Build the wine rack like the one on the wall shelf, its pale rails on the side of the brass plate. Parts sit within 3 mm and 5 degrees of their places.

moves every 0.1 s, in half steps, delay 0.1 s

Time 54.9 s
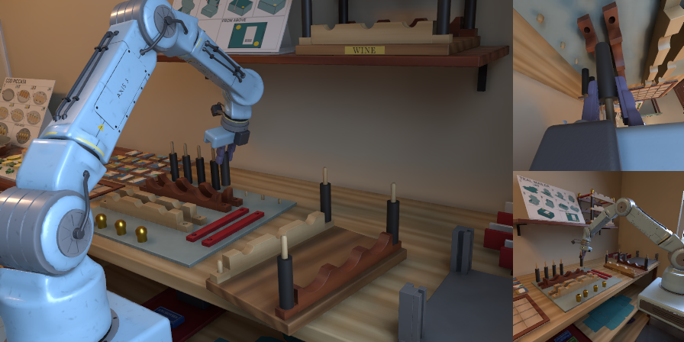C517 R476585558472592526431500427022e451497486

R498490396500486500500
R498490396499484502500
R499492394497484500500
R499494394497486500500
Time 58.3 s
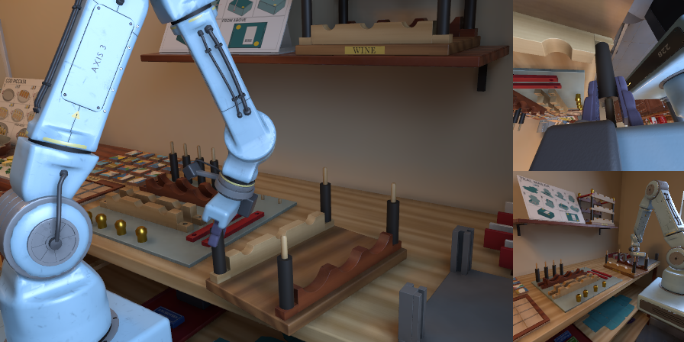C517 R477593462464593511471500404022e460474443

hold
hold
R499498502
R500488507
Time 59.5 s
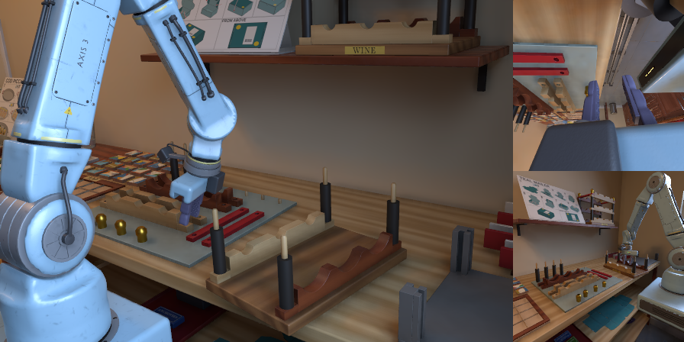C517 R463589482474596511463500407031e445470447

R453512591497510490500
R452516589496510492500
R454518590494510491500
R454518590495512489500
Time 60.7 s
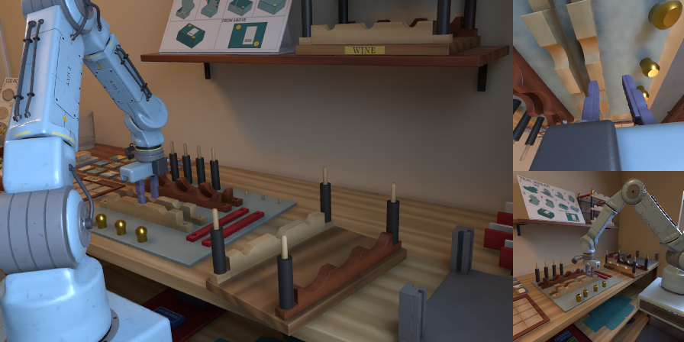C517 R430601541496600502442499418031e413491486

R473510542498506496500
R489504519
R498502506500500500500
hold
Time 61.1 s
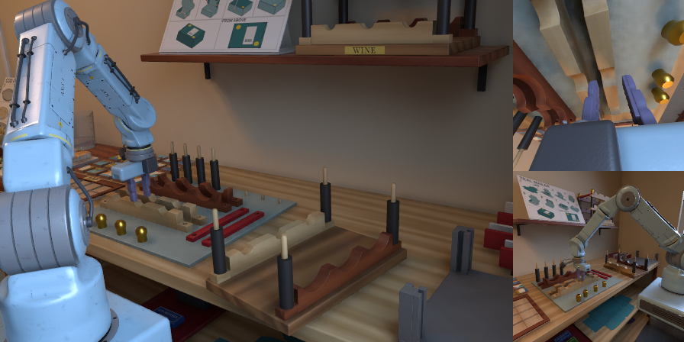C517 R424603550500600500439500421031e406498491

hold
R500514497
R500530497
R498538496
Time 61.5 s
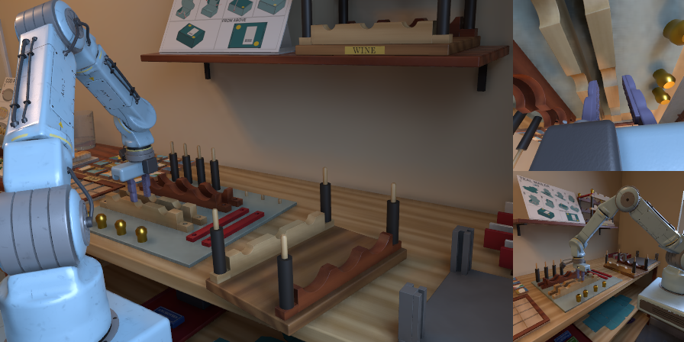C517 R424604551500600500439500421031e406499492

R498540496
R500534497
R500528497
R498516499
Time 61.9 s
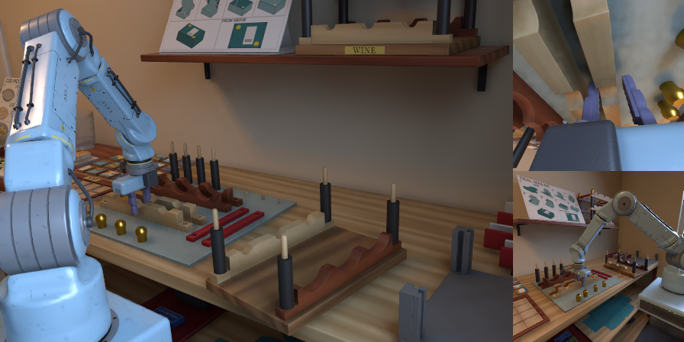C517 R423613550500600499439500421031e406503495

hold
R500500500
R500500500500500500469
hold
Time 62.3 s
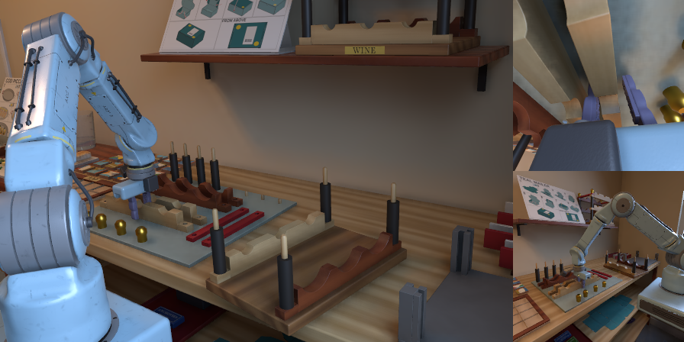C517 R423615550500600500439500421031e406504496

R500500500
hold
hold
hold
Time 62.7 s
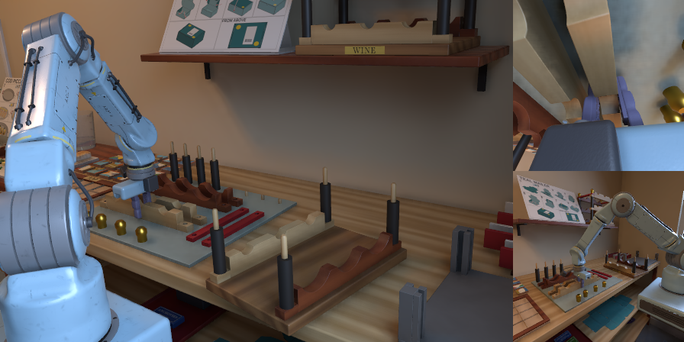C517 R423615550500600500439500421021e406504496

R500496500
R500476500
R501456498
R509448491500494500500
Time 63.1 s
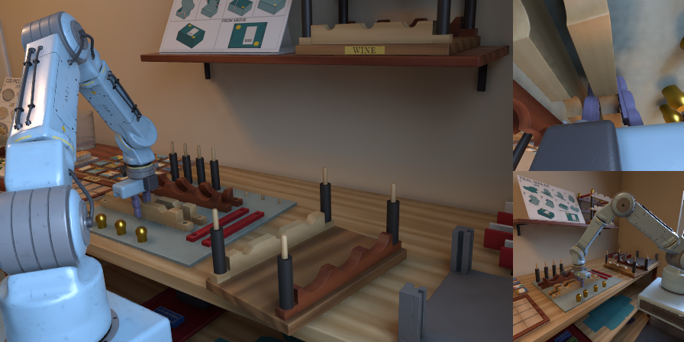C517 R423613550500600500439500421021e406503495

R522452483500488500500
R544456470500480500500
R562458453500470500500
R571460445500464500500
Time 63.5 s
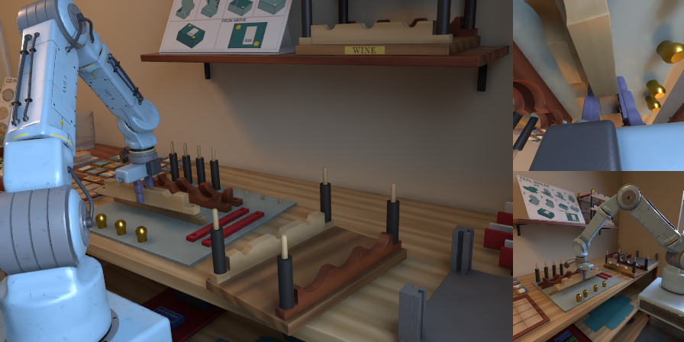C517 R428603546500600500447500415021e410495489

R570462442500462500500
R572462443500462500500
R573462442498464499500
R573462442498464499500
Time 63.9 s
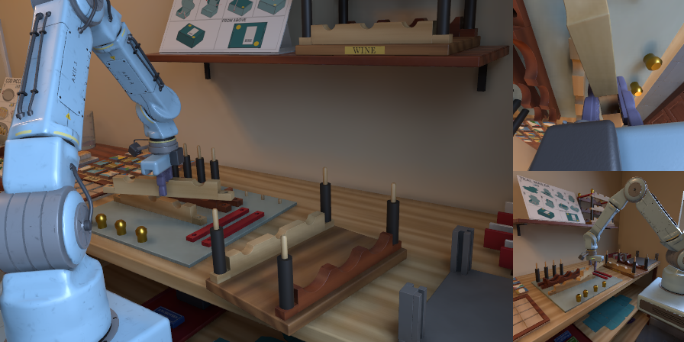C517 R444594533500600501473501404021e422485479

R573462442500464500500
R572462443499464502500
R572462443497462500500
R574462440498462499500
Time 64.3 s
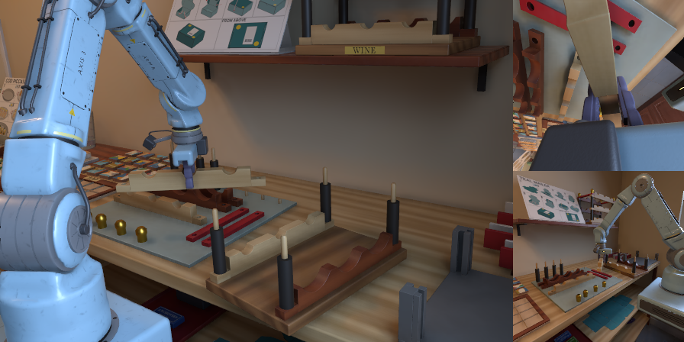C517 R460586521499600500501500400021e433478468

R573464442500464500500
R572466443500464500500
R573466442500464500500
R575468438498462499500
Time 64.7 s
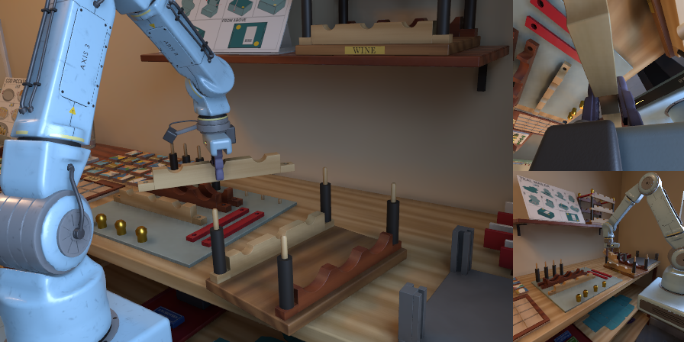C517 R477578508499600500530500405021e440473458

R577472439498464499500
R573484442500464500500
R572494443500464500500
R561504452500472500500
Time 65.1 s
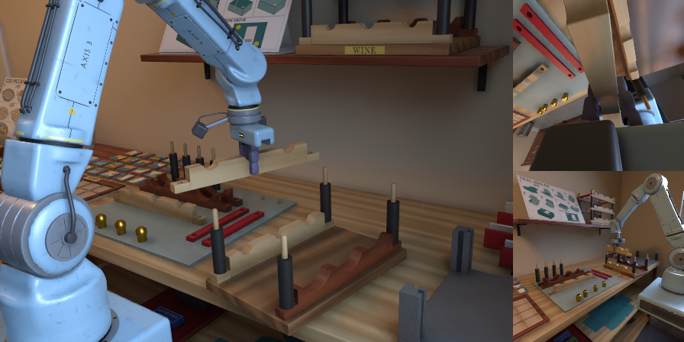C517 R493572495499600500556500417021e447471449

R540512467500480500500
R519510484
hold
hold
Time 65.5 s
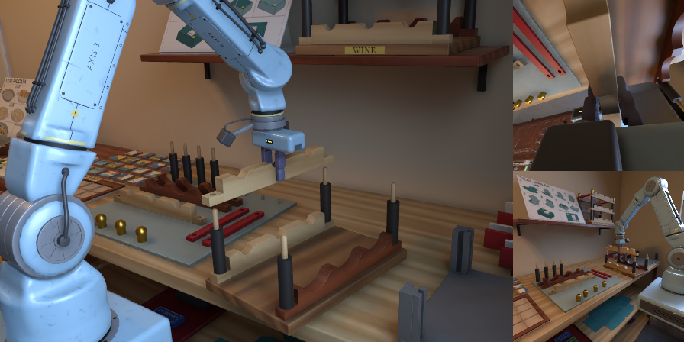C517 R503574487499600500568501427021e453472447

hold
R500504503500500497500
R499512504
R499516504
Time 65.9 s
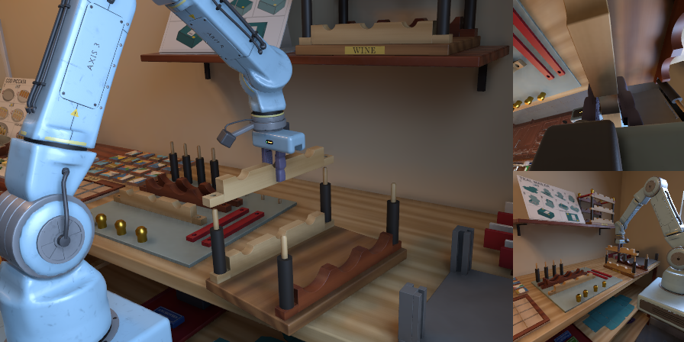C517 R503574487500600500568500427021e453472447

R499516502
R500518500
R500524500
R500528500
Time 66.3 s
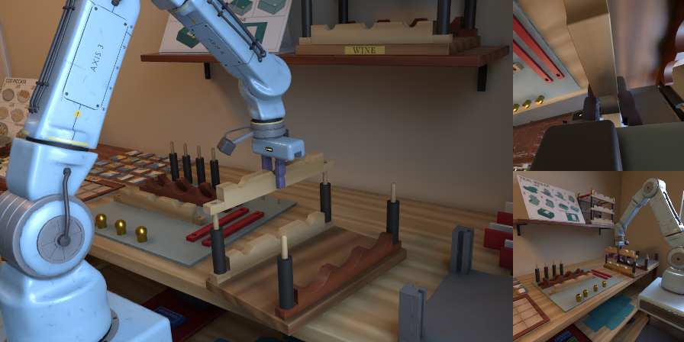C517 R503578487500600500568500427021e454474449

R500528500
R500524500
R500522500
R500512500
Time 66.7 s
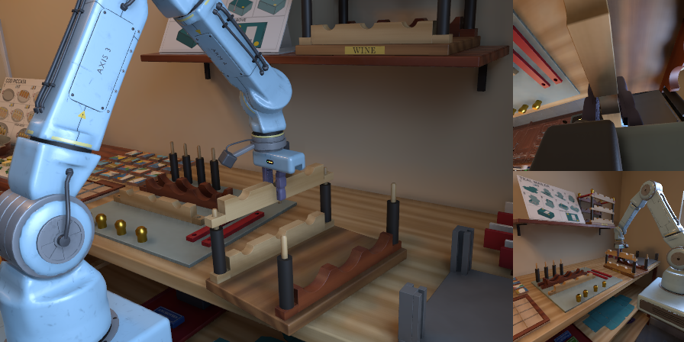C517 R503585488500600500568500427021e457476452

hold
hold
R500502500498500499510
R500502500498500499509
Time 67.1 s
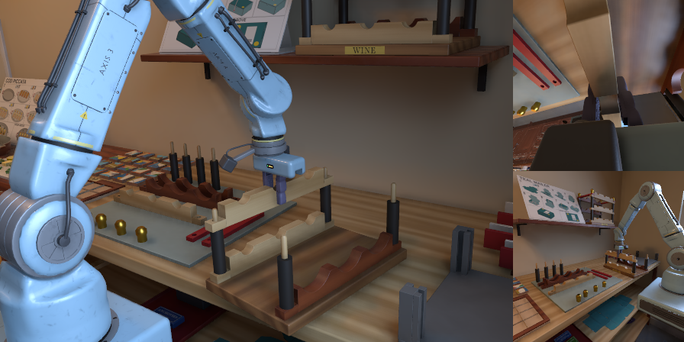C517 R503586488500600500568499427021e458476453

R500502500500500500500
hold
R499488502500502500500
R498470503500506500500
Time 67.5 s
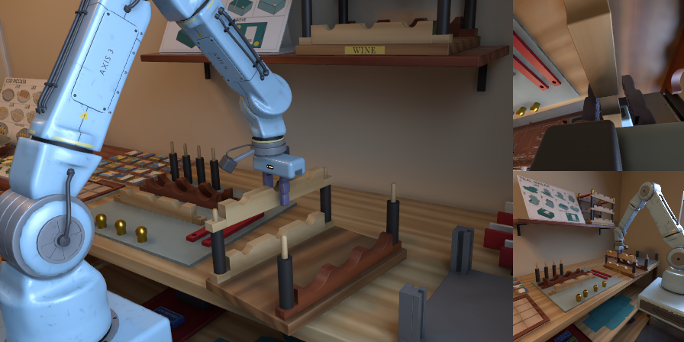C517 R503586488501600499568499427031e458476453

R497458505500510500500
R499454509500514500500
R501460513500514500500
R497470518500512500500
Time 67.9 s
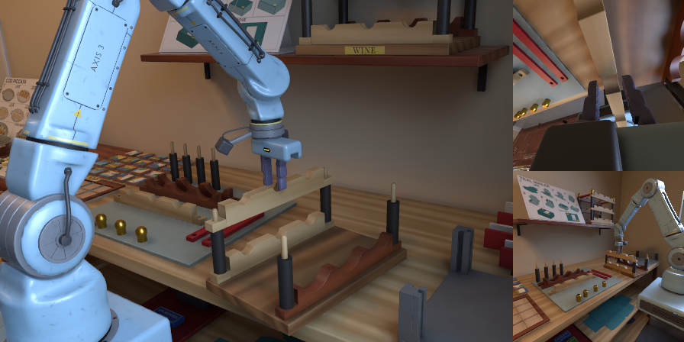C517 R503577489501600499562499421031e454474451

R488482528500514500500
R481490541500516500500
R468500556500520500500
R454510573502528501500
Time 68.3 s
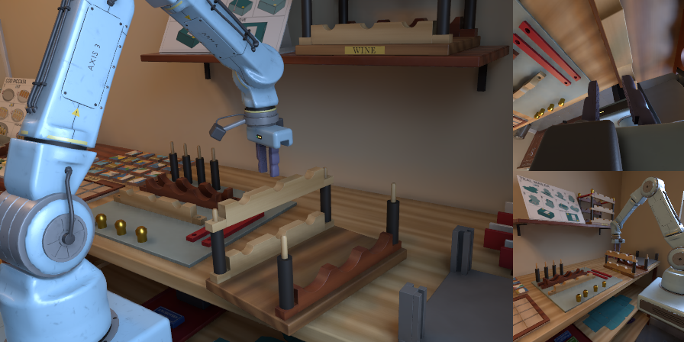C517 R499573496501600499552499415031e451473452

R443518584502534501500
R440522588500536500500
R439526589500538500500
R438530588502538501500
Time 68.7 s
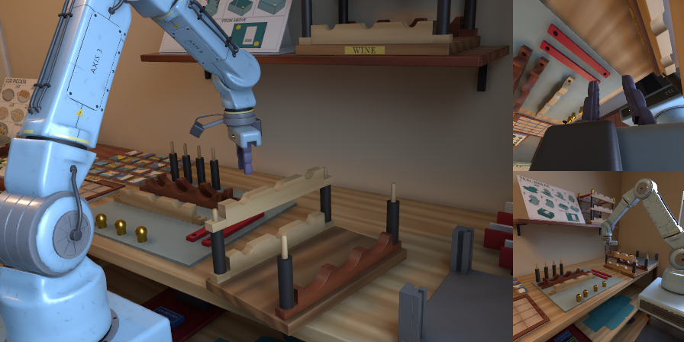C517 R487577515500600499528499404031e446477462

R440530585502536501500
R442530586500536500500
R440534588501538498500
R440536588503538500500
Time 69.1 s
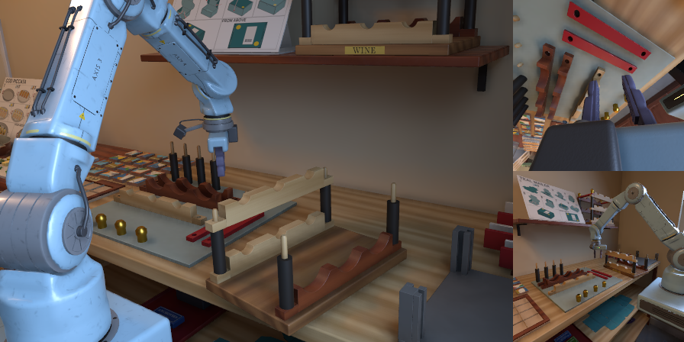C517 R474584534500600499500499400031e439484476

R442534589502536501500
R444536590502536501500
R444536586501536498500
R446536584500538500500
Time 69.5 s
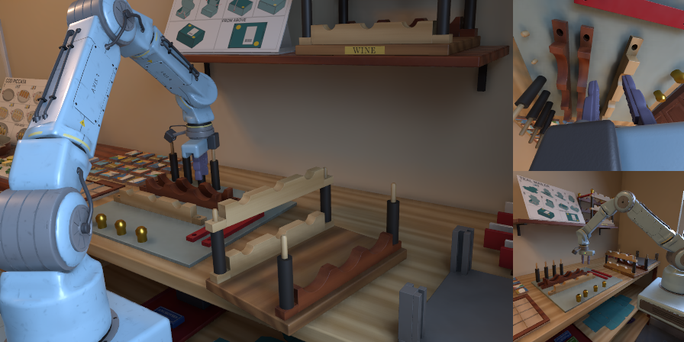C517 R460592554500600500472500404031e431496490

R446538587502538501500
R446540587503536500500
R454532573501530498500
R466524555502522501500
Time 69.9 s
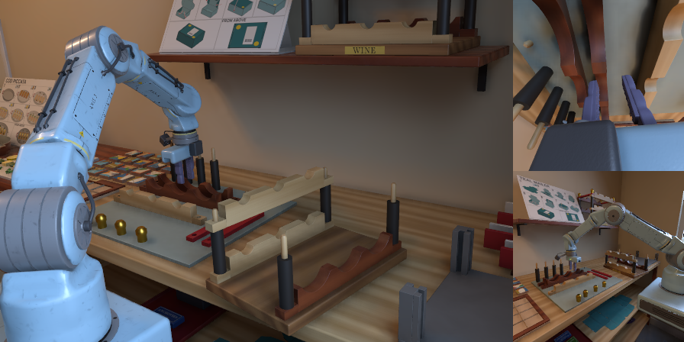C517 R448601572500600500446500416031e423512502

R483516534502514501500
hold
R499500502
hold
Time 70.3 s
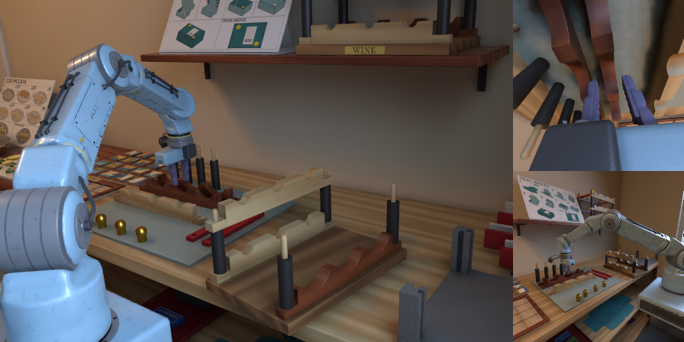C517 R445603578500600500439500421031e421521507

hold
R501514498
R500528497
R500540497
R500540497
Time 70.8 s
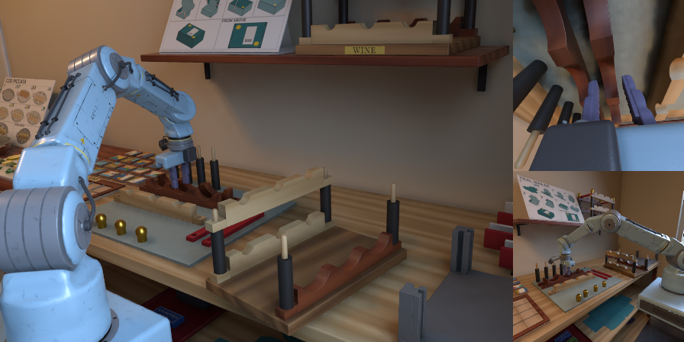C517 R444607578500600500439500421031e421522507

R500534497
R500528497
R498516499
hold
